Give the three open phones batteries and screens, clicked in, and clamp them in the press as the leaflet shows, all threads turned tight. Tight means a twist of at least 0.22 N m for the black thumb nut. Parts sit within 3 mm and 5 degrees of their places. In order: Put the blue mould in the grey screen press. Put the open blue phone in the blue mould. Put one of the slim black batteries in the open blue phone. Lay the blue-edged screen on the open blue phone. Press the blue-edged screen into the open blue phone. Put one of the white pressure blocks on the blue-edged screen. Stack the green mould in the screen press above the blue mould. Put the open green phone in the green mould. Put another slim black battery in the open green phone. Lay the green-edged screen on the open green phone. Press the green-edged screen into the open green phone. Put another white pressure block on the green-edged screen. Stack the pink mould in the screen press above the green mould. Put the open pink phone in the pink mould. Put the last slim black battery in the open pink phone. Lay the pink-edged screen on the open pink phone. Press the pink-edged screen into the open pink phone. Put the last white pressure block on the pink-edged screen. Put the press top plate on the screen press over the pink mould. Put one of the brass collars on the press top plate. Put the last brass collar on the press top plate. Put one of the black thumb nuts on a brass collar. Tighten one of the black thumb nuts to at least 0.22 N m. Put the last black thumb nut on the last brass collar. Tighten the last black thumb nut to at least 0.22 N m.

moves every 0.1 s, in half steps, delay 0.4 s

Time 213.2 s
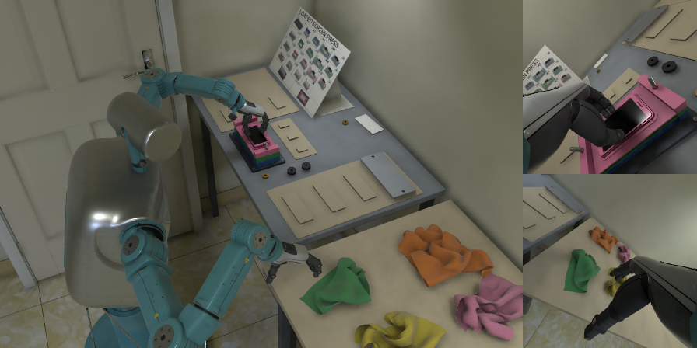C543 R513781460500600500597500524096t515488623i521606624m504606625e449764401 L487808641500600500408500461032t515476624i521428625m504429625e399771663

L497530501t500506502
L497532501i500496501m500497501
Lt500508501i501496500
L499530502i501496500m500497500
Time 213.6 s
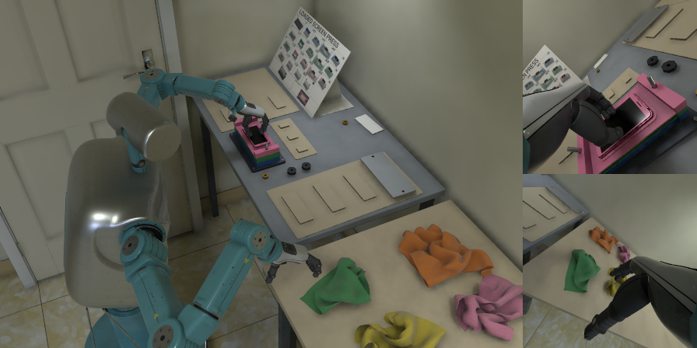C543 R513781460500600500597500524096t515488623i521606624m504606625e449764402 L487809641501600501408501461028t515474623i521431625m504430625e398771663

L497516501t500510502i501495501
L497502501
L498490499t499511502
L498480499m500500501
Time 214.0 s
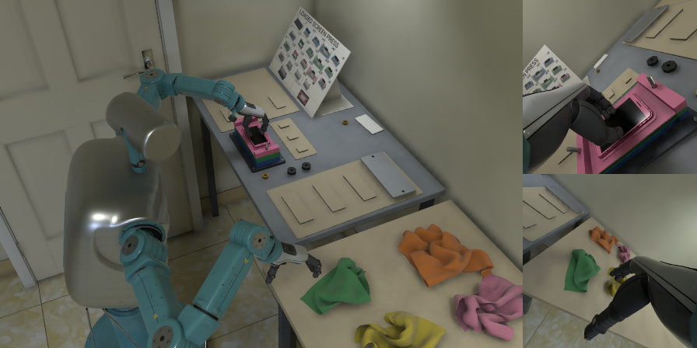C543 R513781460500600500597500524096t515488623i521606624m504606625e449764401 L487810641501600500408501461028t515474623i521430625m504430625e398772663

L500472500t500499500i499500500m500501500
L500474500t500495499i499502500
L500484500t500494499i500503500
hold
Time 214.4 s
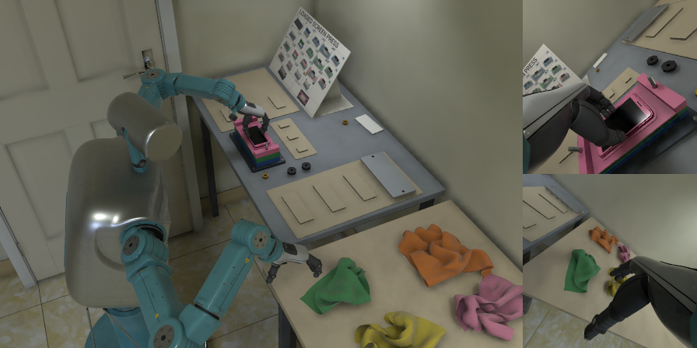C543 R513781460500600500597500524096t515488623i521606624m504606625e449764401 L487808641500600500408500461041t515483625i522426626m504427625e399771663

hold
hold
B504502498
B512506493
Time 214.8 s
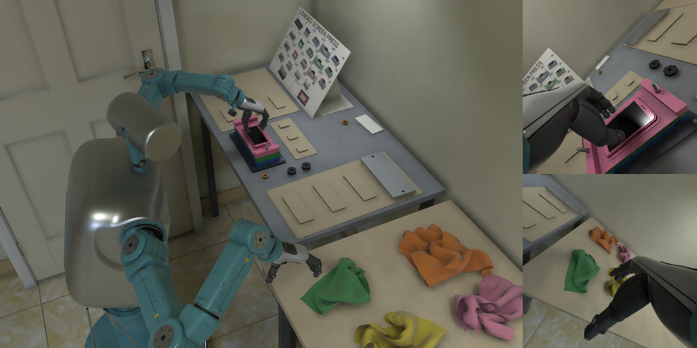C543 R513781460500600500597500524096t515488623i521606624m504606625e449764402 L487804641500600500408500461035t515479625i521428626m504428625e399770663

B525512486
B537517478
B546521473
B552524469
B554525468
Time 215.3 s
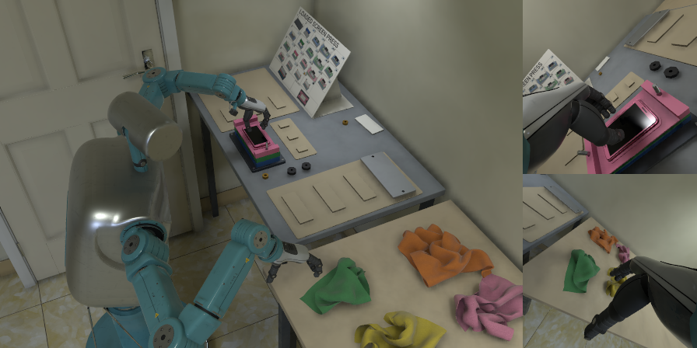C543 R514781460500600500597500523096t515488623i521606624m504606625e450764402 L489803641500600500408500461034t515478624i522429626m504428625e402770664

L502500501 B553525468
B549523471
B541519476
B530514482
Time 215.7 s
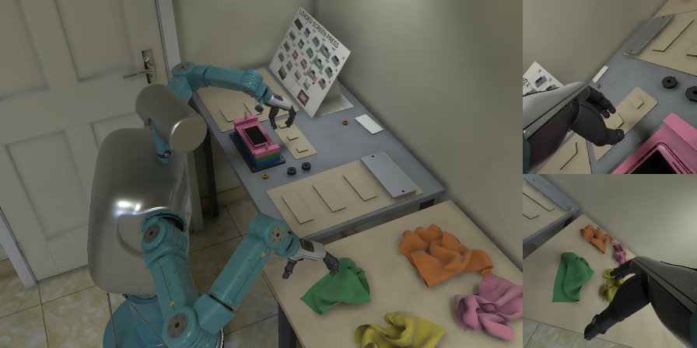C543 R528781463500600500599500514096t515488623i521606624m504606625e459764412 L519804646500600500405500470034t515478624i522429626m504428625e439770677

B518508489
hold
hold
hold
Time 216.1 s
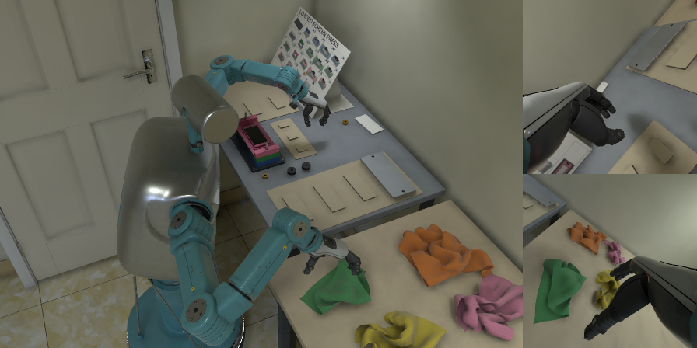C543 R539781464500600500600500506096t515488623i521606624m504606625e466764417 L545804647500600500403500477034t515478624i522429626m504428625e462770684

hold
hold
hold
L519506512500496500500t500501500i500499499
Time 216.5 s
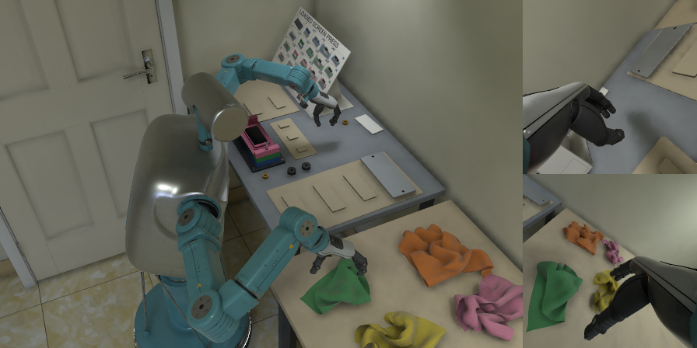C543 R542781464500600500600500504096t515488623i521606624m504606625e468764419 L551804647500600500402500479034t515478624i522429626m504428625e469770685

L541512525500492500500t500505500i500495499m500496500
L564520537500488500500
L581524545500486500500
L589528551500484500500
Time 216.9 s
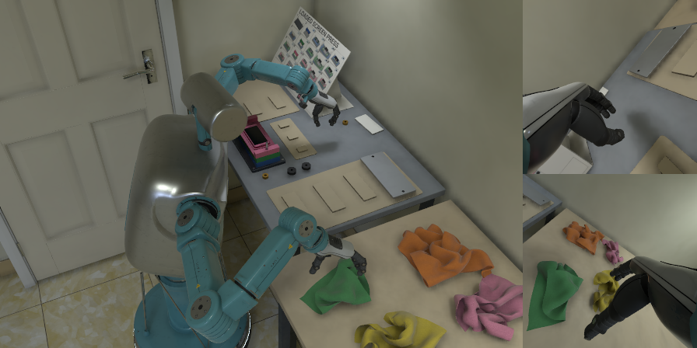C543 R541781464500600500600500504096t515488623i521606624m504606625e467764419 L550804647500600500402500479034t515478624i522429626m504428625e469770685

L591528554501484498500
L591528554501482498500
L591528554501482498500e565502459
L587526550501484498500
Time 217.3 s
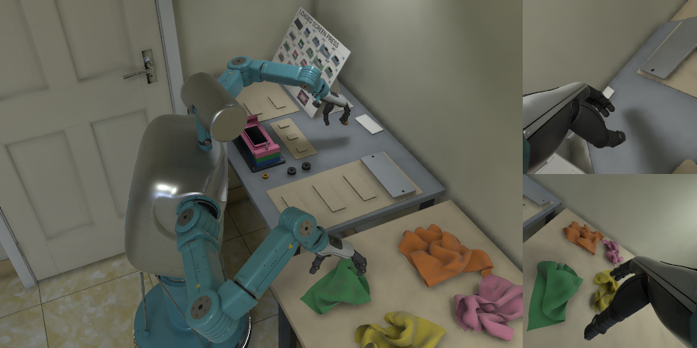C543 R541781464500600500600500504096t515488623i521606624m504606625e468764419 L563807654499600500404499471043t515482624i522424625m504424625e476772682

L578520545502486496500
L561518535503488499500
L544512524503492499500
L523506512
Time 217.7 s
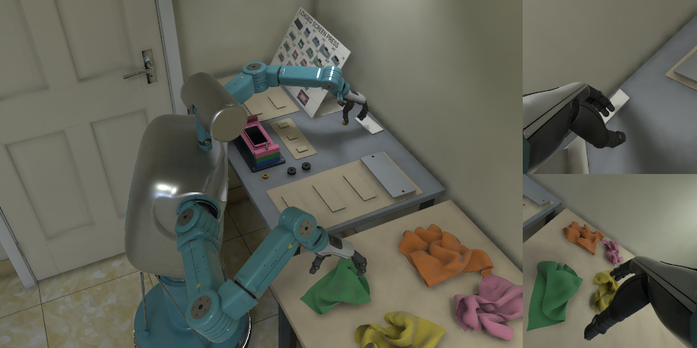C543 R542781464500600500600500504096t515488623i521606624m504606625e467764419 L582814665499600499408499460043t515483624i522424625m504424625e490774675

hold
hold
hold
hold
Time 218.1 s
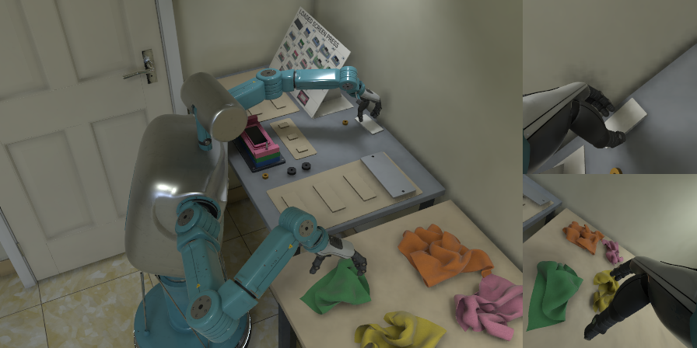C543 R542781464500600500600500504096t515488623i521606624m504606625e467764419 L595817673499600500412499452043t515483624i522424625m504424625e501774665

hold
hold
hold
hold
